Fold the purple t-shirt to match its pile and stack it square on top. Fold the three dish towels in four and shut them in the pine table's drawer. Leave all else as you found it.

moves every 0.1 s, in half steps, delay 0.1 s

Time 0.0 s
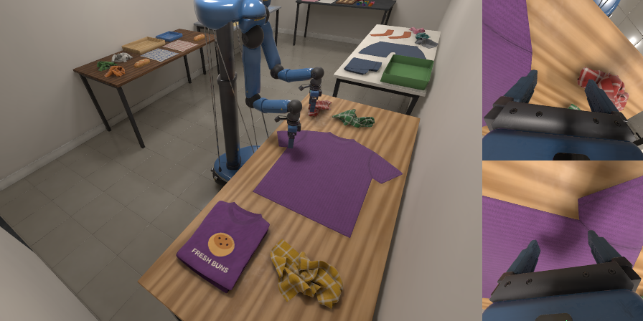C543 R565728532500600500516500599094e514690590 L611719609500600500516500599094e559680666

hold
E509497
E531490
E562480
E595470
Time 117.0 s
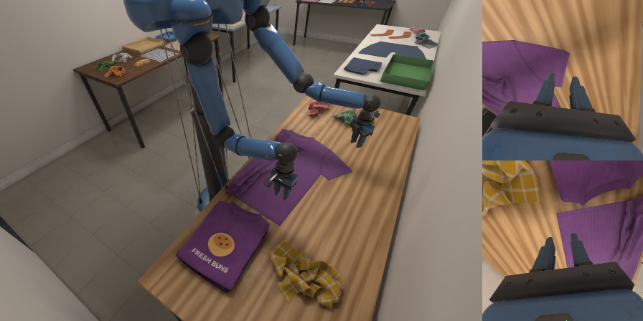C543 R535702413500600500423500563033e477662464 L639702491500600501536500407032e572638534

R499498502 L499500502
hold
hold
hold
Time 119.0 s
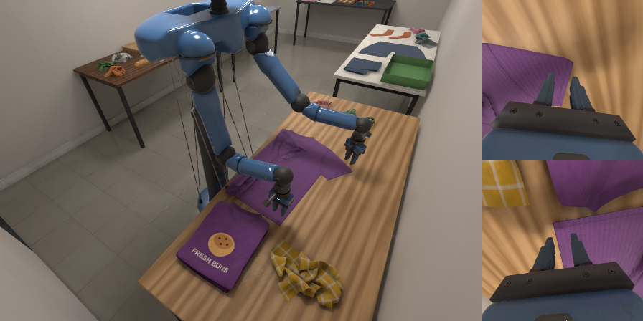C543 R535733413500600500423500563033e476690465 L639733491500600501536501407032e572666535

R499530502e503540499 L500530500e500540500
R500518500e504530497 L500518500e499532502
hold
hold
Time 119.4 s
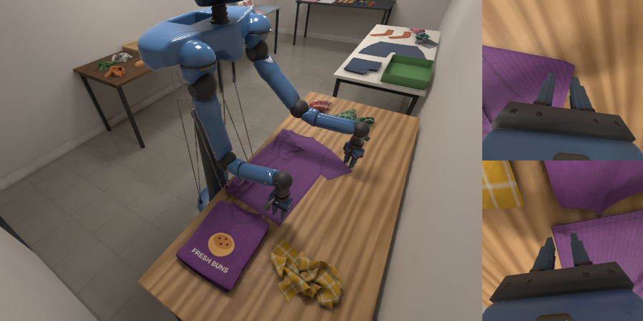C543 R535738414500600500423500563033e477698465 L639738491500600500536500407032e572674535

hold
hold
hold
L500502500 E505501
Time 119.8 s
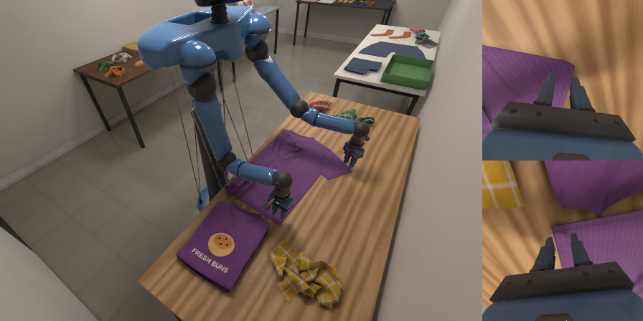C543 R535738414500600500423500563033e477698465 L639738491500600500536500407032e572674535

E524505
E554511
E583516
E597519
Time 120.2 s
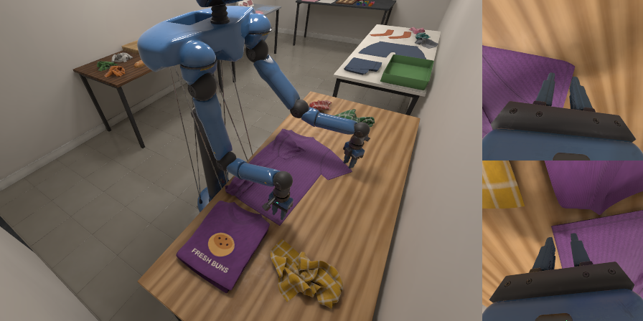C543 R535738414500600500423500563033e477698465 L639738491500600501536500407032e572674535

E590518
E563513
hold
hold
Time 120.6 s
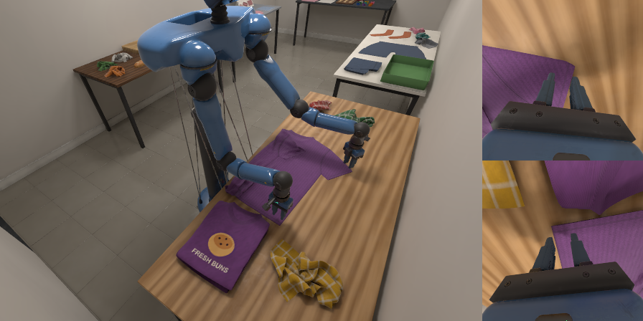C543 R535738414500600500423500563033e477698465 L639738491500600501536500407032e572674535

hold
hold
hold
hold
R500506500 L500506500
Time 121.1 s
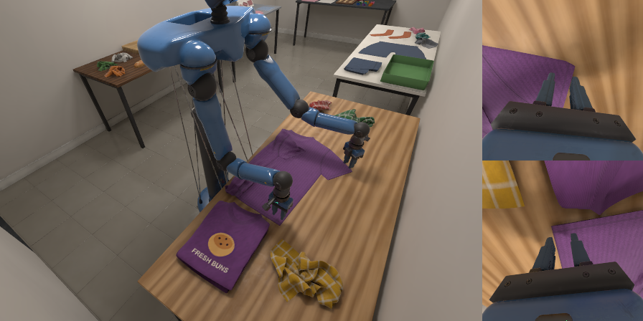C543 R535738414500600500423500563033e477698465 L639738491500600501536500407032e572674535

R498514501 L500512500
R498520501 L498518501
R498522501 L497522499
R498524501 L497524499
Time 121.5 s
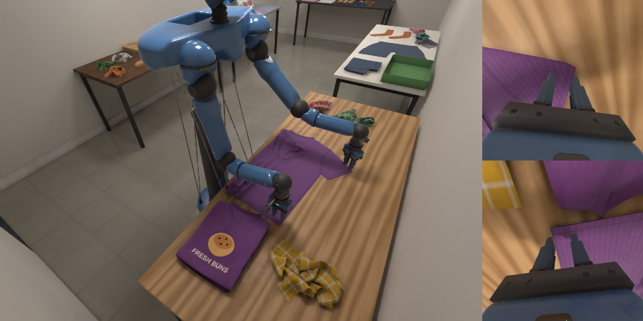C543 R535742414500600500423500563033e476698465 L639742491500600501536501407032e572674535

R498524501 L499522498
R498520501 L500518500
R498512501 L500512500
L500506500
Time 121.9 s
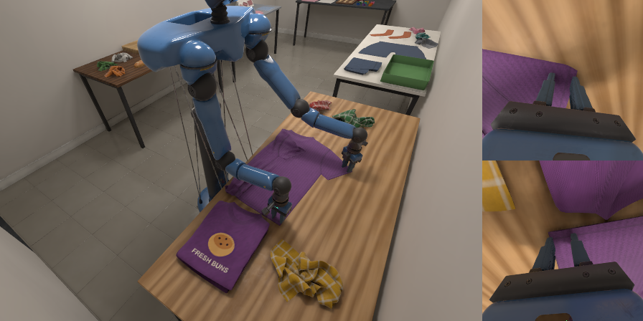C543 R535746414500600500423500563033e475699466 L638746491500600501536501407032e573673534

hold
R500500500
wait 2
R500500500 L500502500
R500502500 L500504500
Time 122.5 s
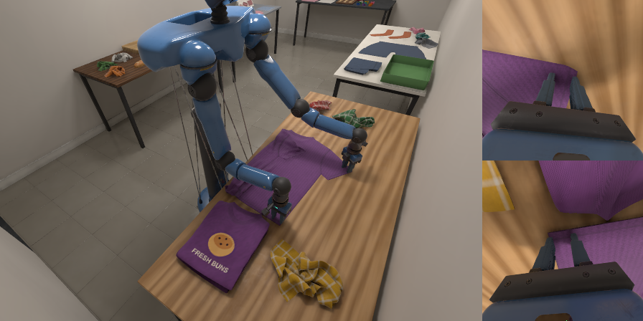C543 R535747414500600500423500563033e475699466 L638747491500600501536500407032e573673534

R500504500 L500504500
L500506500
hold
R498502501 L500502500
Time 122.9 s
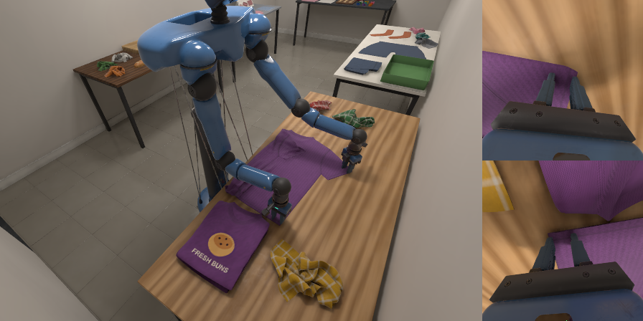C543 R535747414500600500423500563033e475699466 L639748491500600501536500407032e573672534

R500504500 L498504501
R500506500500500500493 L500504500500500500494
R501506502 L500506500
R500506500500500500493
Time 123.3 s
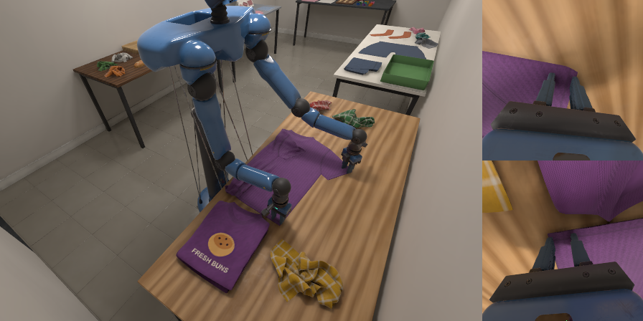C543 R535748414500600500423500563033e475699466 L639748491500600500536500407032e573672534

R500504500
L498508501
hold
R502506499500500500496 L498508501501500502496
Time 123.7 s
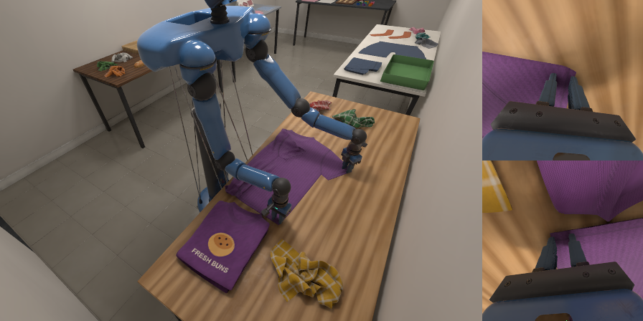C543 R534748414500600500423500563026e475699466 L639748491500600500536500407026e573672534

hold
R502504499
hold
hold
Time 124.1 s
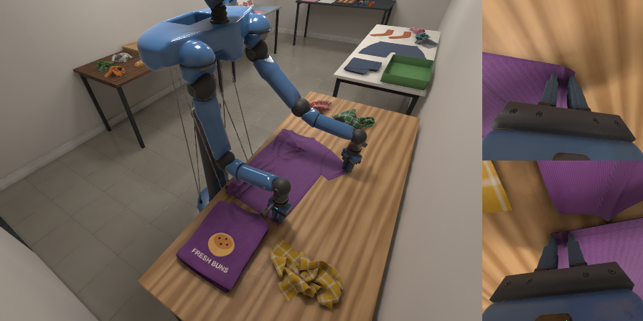C543 R535748414500600500423500563022e475699466 L639748491500600500536500407022e574672533

hold
R502504499500500500495 L499510503500500500495
hold
R502506499
L498508501
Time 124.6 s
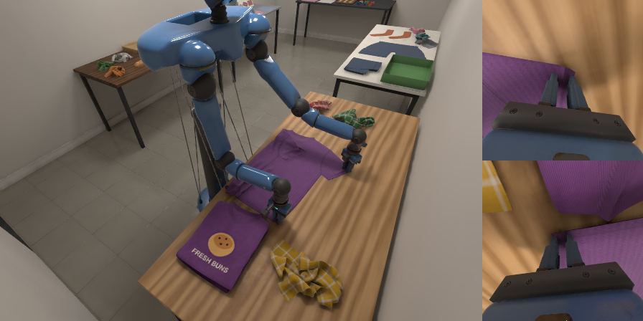C543 R534748414500600500423500563018e475699466 L639748491501600500536500407018e573672534

R502506499500500500494 L498508501501500502495
hold
R500504500500500500497 L498508501501500502496
hold
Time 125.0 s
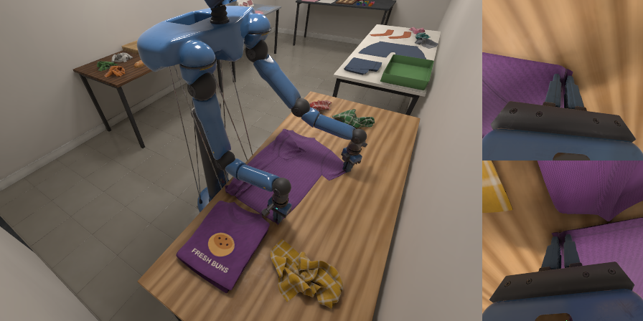C543 R535748414500600500423500563012e475699466 L639748491500600500536500407013e573672534

R502506499500500500497 L498510501500500500497
L498508501
hold
hold
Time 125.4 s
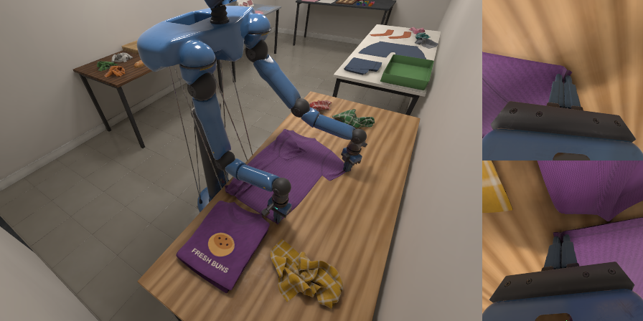C543 R535748414500600500423500563006e475699466 L639748491501600499536499407005e573673534

hold
L498508501501500502490
hold
hold
hold
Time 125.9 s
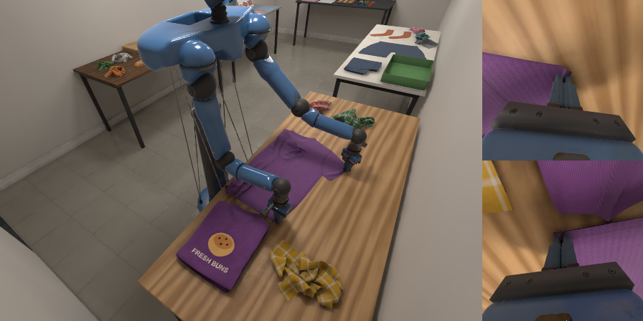C543 R535748414500600500423500563006e475699466 L639748491500600499536499407005e573672534

hold
hold
hold
hold
hold
hold
L498510501
hold
L498508501
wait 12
L498510501
hold
L498508501
hold
hold
hold
hold
hold
hold
hold
hold
hold
L498510501
hold
L498508501
hold
hold
hold
hold
hold
hold
hold
hold
hold
L498510501
hold
L498508501
hold
hold
hold
R504500499500498500500 L501502502501500497500
R511494498 L505496504499500496500
R517490496502496499500 L508492505496498493500
R519490497 L512490507495498492500
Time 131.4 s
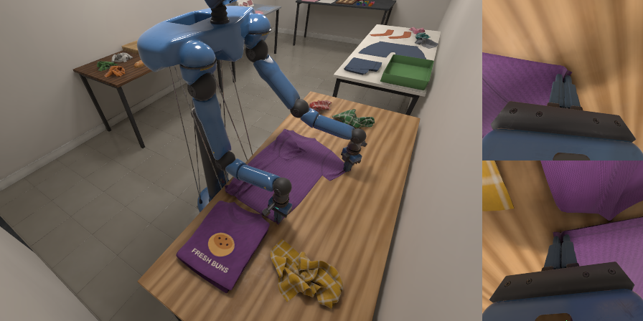C543 R536747414500600500422500563006e476699465 L639748491502600499536499407005e572674535

R522492497500496500500 L513492508495498492500
R527494497 L514494510495498492500
R528494496499496498500 L517496511495498492500
R530496495500496500500 L518496510496496493500
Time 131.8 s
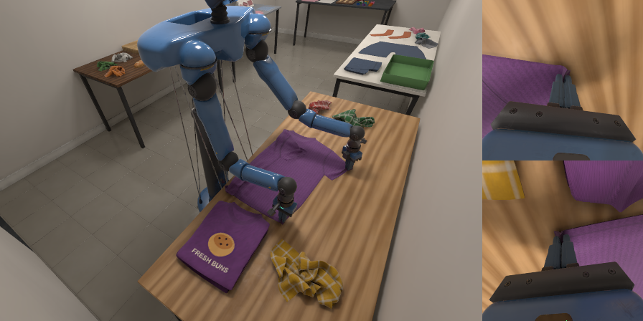C543 R541746413500600501420500560006e480697463 L642746493508600495538492408005e570678538

R531498496500496500500 L517498511496496493500
R529498497500496500500 L518498512496498493500
R528498499500496500500 L518498512496498493500
R528498499 L518496512496498493500
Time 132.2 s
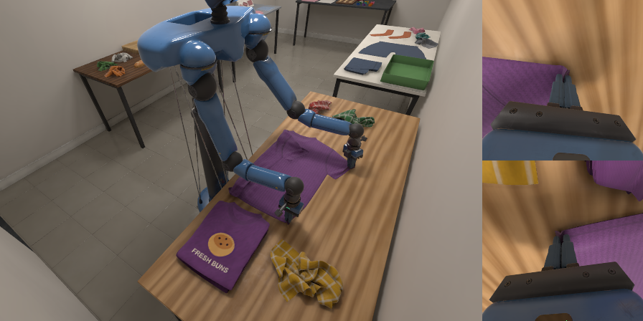C543 R548745412500600500418500557006e486695460 L646745496514599491539486409005e569680541

R528498499499498498500 L518498512496500493500
R529498500499496498500 L519500514497500495500
R529498500 L519500514497498495500
R526498500500498500500 L519498514497498495500
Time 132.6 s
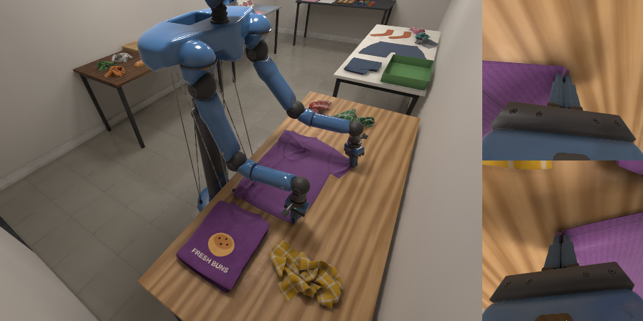C543 R554745412500600500417500556006e489693458 L650745498518598489539483410005e569680543

R522498500 L515498512497498495500
R513500501500498500500 L511498510
R506498501 L505500504499500498500
hold
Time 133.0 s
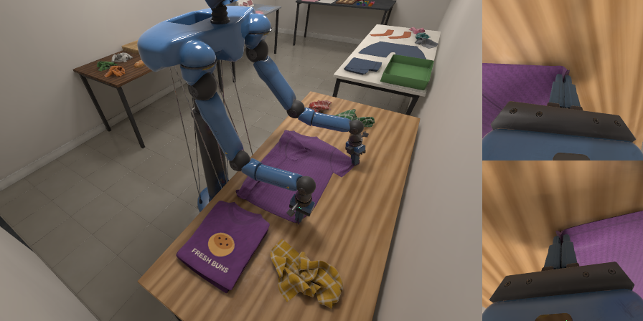C543 R559745412500600500416500555006e493691457 L653745501521597487540479411005e570680544

R500500500 L500498500
hold
hold
hold
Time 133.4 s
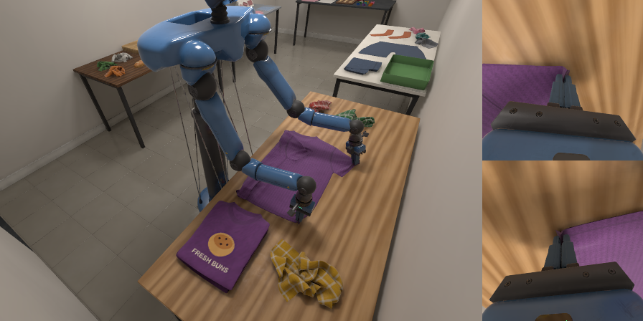C543 R559745412500600500416500555006e493691457 L653745501521597487539479411005e570680544

R498494501498500497500 L495486503497496499500
R495486503496500493500 L490470507494492499500
R492482505492500488500 L485458510493490497500
R490480507490500485500 L478450514492486495500
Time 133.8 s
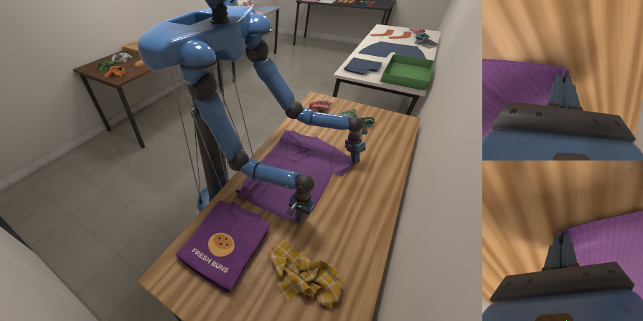C543 R558743412504600497416505555006e491693458 L652740502523596485543477413005e568682546

R488480508490500485500 L475450516490484495500
R488482508490500485500 L473456518491484497500
R488486508491500487500 L473464520491484497500
R487488509491500487500 L469468522492484495500
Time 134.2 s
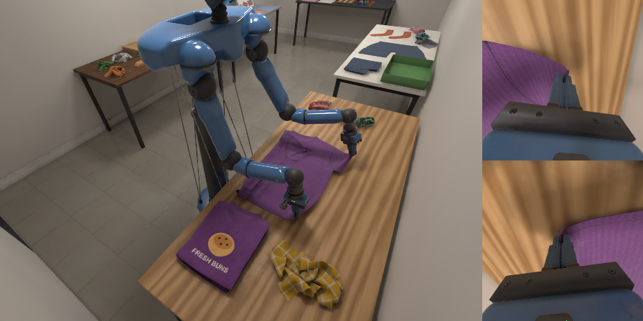C543 R556739414516598490418519554006e483696464 L646730506528594482552469420005e560688550

R485488510492500488500 L465470523492484495500
R482488512493500490500 L460470524491482494500
R480488513492500488500 L457474526491482494500
R478490514492500488500 L454476528492482495500
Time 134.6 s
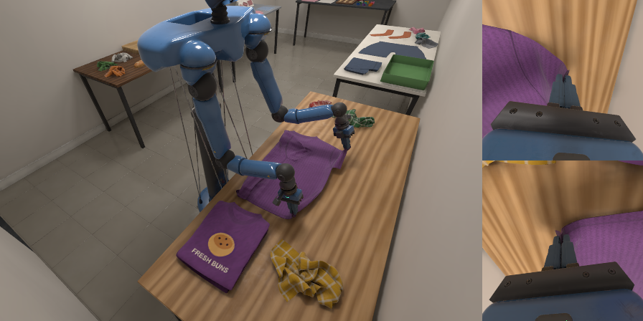C543 R552736416524596484420529552006e475699469 L638723511535591480560461430004e551694555

R480492513493500490500 L452480529492482495500
R480494513493500490500 L454486528492482495500
R480498513492500488500 L455494530492482495500
R480500513492500488500 L455498530494482494500
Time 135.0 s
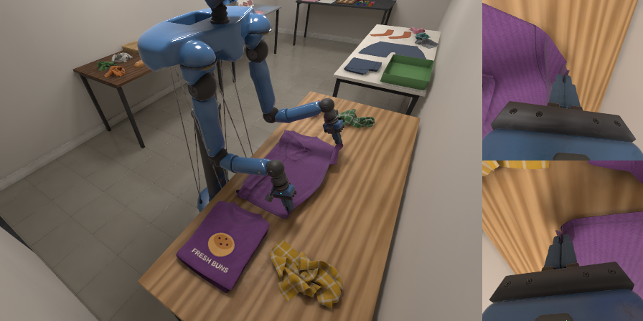C543 R548734419532592479423539551006e466701475 L628719517541589479567455441004e539698560

R480500513493500490500 L454502528494482494500
R478502514495500492500 L454506528494482494500
R478504514495500492500 L455510530495482496500
R480506513493500490500 L455512530495482496500
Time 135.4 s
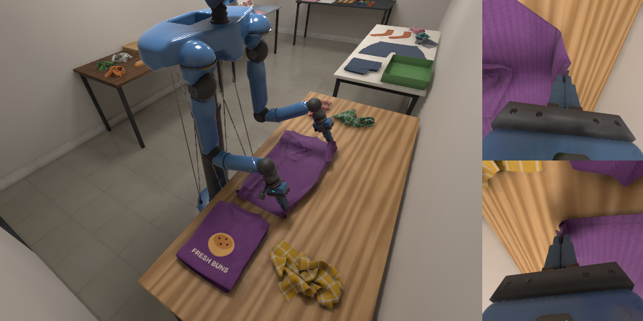C543 R542735423540588474427548548006e455701483 L616720525548586482573449455004e522701568

R480508513493500490500 L454514528492482495500
R480508513493500490490 L454514528492482495500
R482506512495500492500 L455514530495484496500
R485506510495500492500 L455514530497484495500
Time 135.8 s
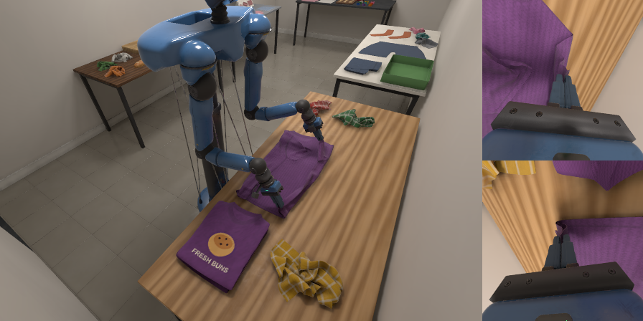C543 R538737426546584470430555546006e446700489 L606723531553583485577445467004e508701576

R487508509495500492500 L455518527496484493500
R487508509496500493500 L457520526496486493500
R487508509496500493500 L458522527497486495500
R487510509496500493500 L458526527498486494500
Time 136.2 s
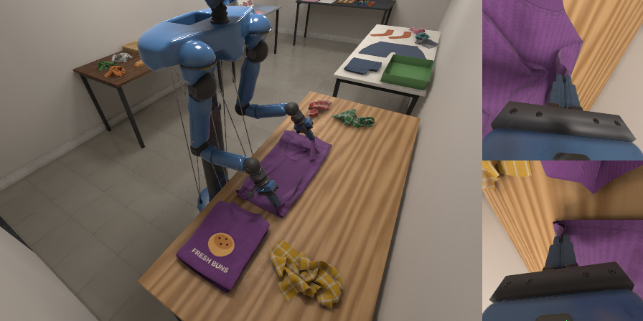C543 R535738428551580467433561544005e440698493 L596728537559580489577440478004e495697584

R488510508496500493500 L457526526497486492500
R490510507496500493500 L459528525496486493500
R488512508496500493500 L460528526496486493500
R488512508496500493500 L462528525497488492500
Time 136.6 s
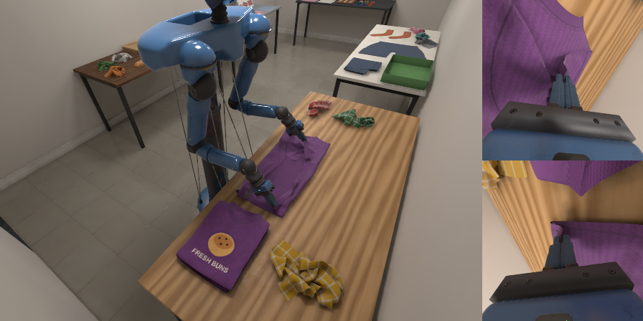C543 R533741429554576465436565542005e437697496 L588733542563577493576436487004e487693592

R490512507496500493500 L460530524497488492500
R492510505497500495500 L462532522496488493500
R493508504498500497500 L472526519497490495500
R495506503498500497500 L482518512498494497500
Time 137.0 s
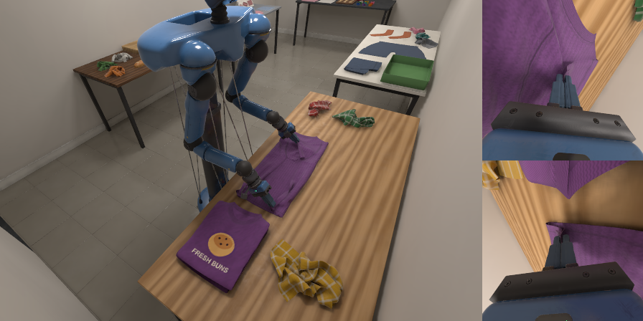C543 R531743430557573463439568540005e433695499 L579740548568573497573432495004e483687604

L492508505499496498500
R500502500 L497502502
hold
hold
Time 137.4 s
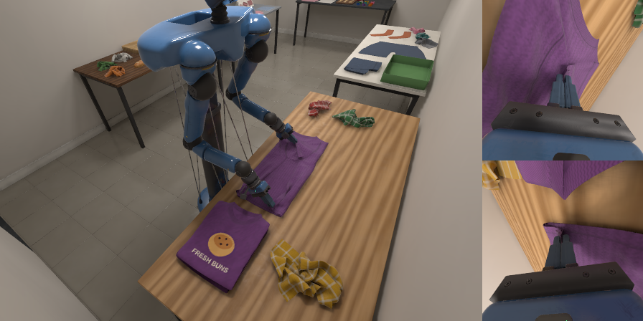C543 R530744431558572462440569540005e432695500 L578742549569572498572431497004e483686607

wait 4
R497500499 L496500501
R494500499 L492500503
R493500500 L487502506
R491500501 L486502507501500497500
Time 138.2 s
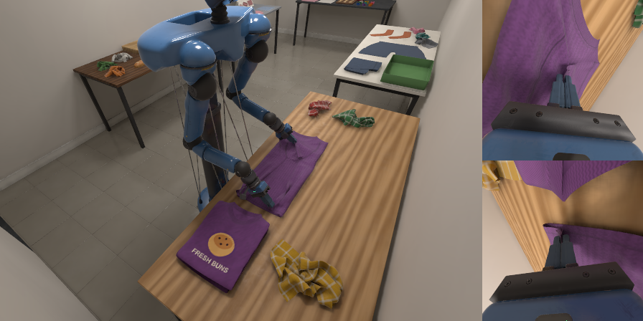C543 R529744431558572462440569540005e432695500 L576742549569572498572431497004e483685608

R491498501 L484502508
R493498500 L484502508
R493500500 L489502505
R494502499 L492502503
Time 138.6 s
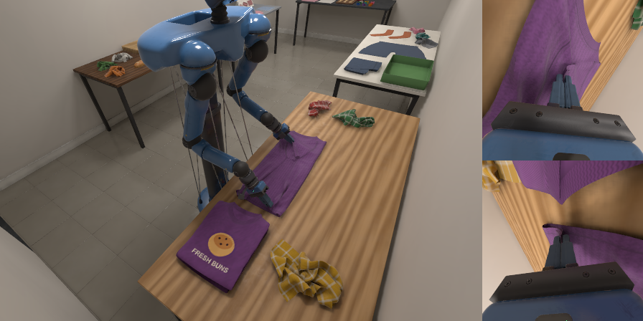C543 R528744431558572462440569540005e431694502 L573742551570572499571430497004e485683614

hold
hold
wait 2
R495494503499500498510 L494494502499500503511
R492488505500500500517 L488490503499500503518
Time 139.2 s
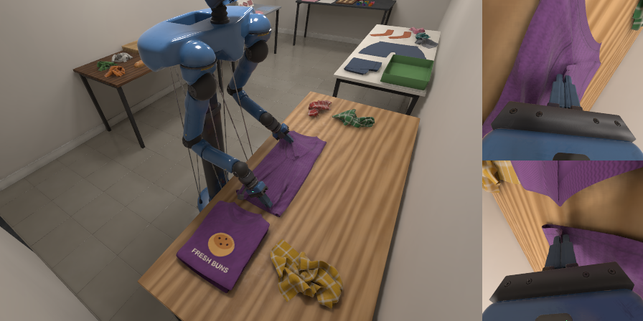C543 R527744431558572462440569540005e430694503 L572742551570572499572430497004e485682615

R485484510 L481486503499500503500
R482482512502500503523 L477484501501500504523
R485482510504502507500 L480482499500500507500
R490482507507504507500 L487482499497500509507
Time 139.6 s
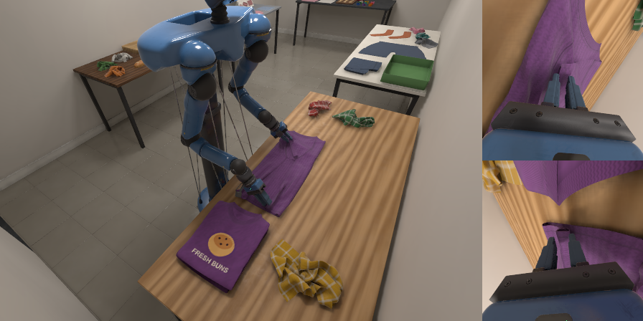C543 R524741433557573463439568540028e429692505 L568740552568574499574432496024e488681620

R495480503511506510500 L493482497496498512500
R496480501513506513505 L495480496495498515500
R496480501513508513500 L497480495494498516500
R497476499513508513503 L498480497494498516505
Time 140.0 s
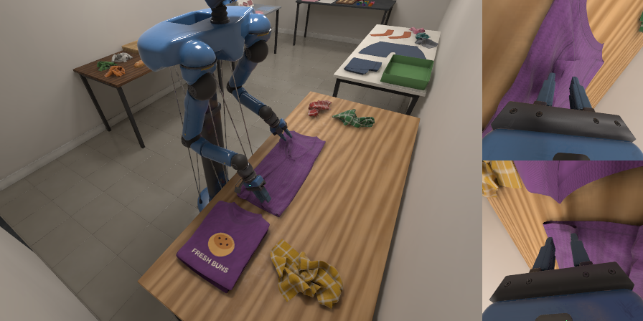C543 R522737434550580467436560547033e430694503 L566735551560580497580439499031e484680617

R497474499515508512500 L498478497494498516500
R497474499515508512503 L499476496494500516503
R500474500514508515500 L501476494495500518500
R500474500513506513500 L501476494494498516500
